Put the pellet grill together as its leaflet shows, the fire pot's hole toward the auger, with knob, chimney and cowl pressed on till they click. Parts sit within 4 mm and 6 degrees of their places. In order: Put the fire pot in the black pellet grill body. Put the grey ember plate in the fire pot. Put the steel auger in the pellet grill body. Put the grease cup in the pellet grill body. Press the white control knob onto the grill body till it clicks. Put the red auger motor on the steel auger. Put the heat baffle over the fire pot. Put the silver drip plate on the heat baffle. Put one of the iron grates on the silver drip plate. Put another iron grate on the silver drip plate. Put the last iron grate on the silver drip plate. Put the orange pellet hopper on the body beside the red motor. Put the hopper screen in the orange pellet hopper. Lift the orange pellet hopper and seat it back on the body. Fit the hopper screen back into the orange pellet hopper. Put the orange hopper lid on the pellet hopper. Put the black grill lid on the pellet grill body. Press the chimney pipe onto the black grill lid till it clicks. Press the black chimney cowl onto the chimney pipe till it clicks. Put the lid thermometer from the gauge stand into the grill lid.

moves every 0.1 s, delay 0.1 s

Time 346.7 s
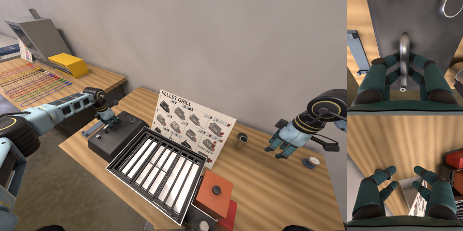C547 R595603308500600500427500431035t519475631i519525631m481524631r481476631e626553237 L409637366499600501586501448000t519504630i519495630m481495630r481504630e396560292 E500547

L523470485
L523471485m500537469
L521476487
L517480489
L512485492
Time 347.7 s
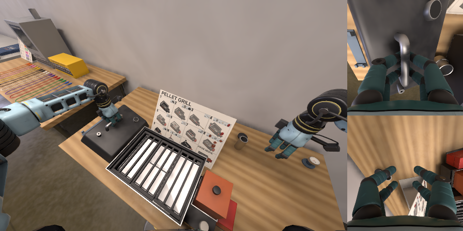C547 R595603308500600500427500431035t519475631i519525631m481524631r481476631e625553237 L418623360499600501586501448000t519504630i519495630m481496630r481504630e391554288 E500547

L501416498
L502407498e504467501
L505406495499497499500e506466501
L511410490499493500500
L523424479499485500500
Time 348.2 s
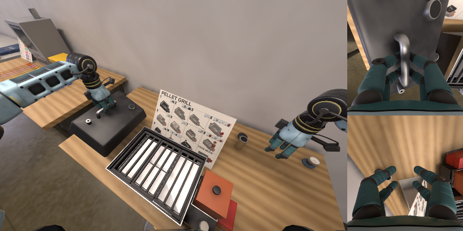C547 R595603308500600500427500431035t519475631i519525631m481524631r481476631e625553237 L419593360500600501586501449000t519504630i519495630m481496630r481504630e391543288 E500547

L537440469500476500500
L552459456500466500500
L563473447500458500500
L569483441499453500500
L572488438499450500500e506488502
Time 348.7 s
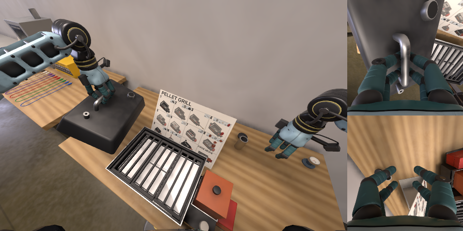C547 R595603308500600500427500431035t519475631i519525631m481524631r481476631e625553237 L435575347499600501599501483000t519504630i519495630m481496630r481504630e390537286 E500547

L574490437499449499500e511485506
L574491437499449499500e518481510
L574490437499449499500e524478514
L573491437499450499500e530476516
L570495440499452499500e535476517
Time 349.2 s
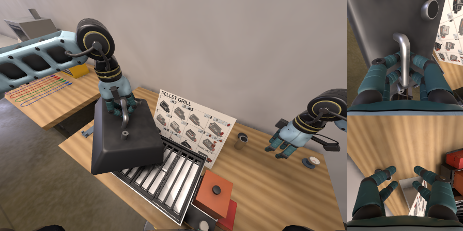C547 R595603308500600500427500431035t519475631i519525631m481524631r481476631e625553237 L459573327499600501591501541000t519504630i519495630m481496630r481504630e394532288 E500547

L564501445499456499500e537477516
L551508455499464499500e532483514
L537512466499473499500e526489511
L522512478499483499500e516496508
L511510488e509500505
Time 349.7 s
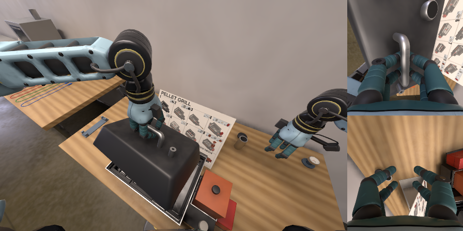C547 R595604308500600500427500431035t519475631i519525631m481524631r481476631e624553237 L481575308499600500557500582000t519504630i519495630m481496630r481504630e406524294 E500547

L504505494e504500502
hold
hold
hold
L499496498
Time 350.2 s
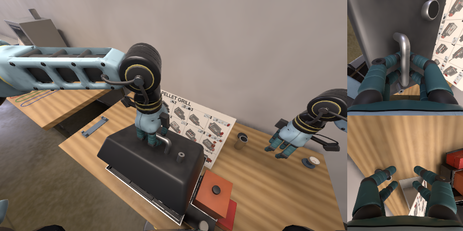C547 R595603308500600500427500431035t519475631i519525631m481524631r481476631e625553237 L484578305499600499551501586000t519504630i519495630m481496630r481504630e409524295 E500547

hold
hold
hold
hold
hold
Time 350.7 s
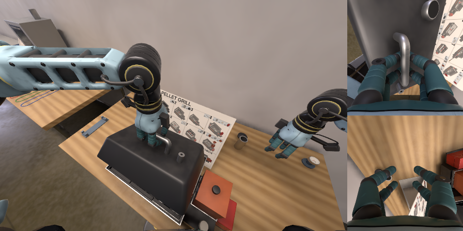C547 R595603308500600500427500431035t519475631i519525631m481524631r481476631e625553237 L484578305500600499551501586000t519504630i519495630m481496630r481504630e408524295 E500547

hold
L500496500501501500500
L500497501502502500500
L501499501
L500500500
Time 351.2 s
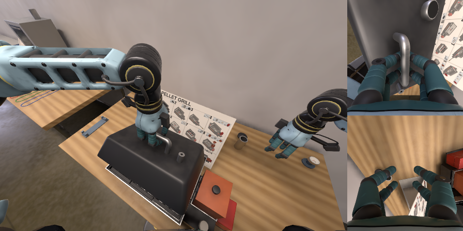C547 R595603308500600500427500431035t519475631i519525631m481524631r481476631e625553237 L484579305500600500552500586000t519504630i519495630m481496630r481504630e409524295 E500547

L500502499
L499504499
L498505498
L498506497
L498505496500500500500
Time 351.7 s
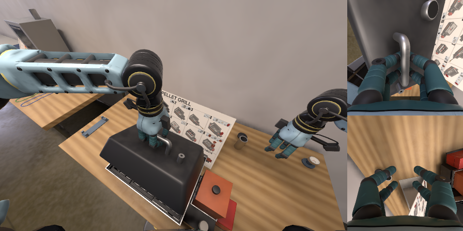C547 R595603308500600500427500431035t519475631i519525631m481524631r481476631e625553237 L485581306499600501552500585000t519504630i519495630m481496630r481504630e409525296 E500547

L498504495
L497503494
L496504493
L493507490
L491510486
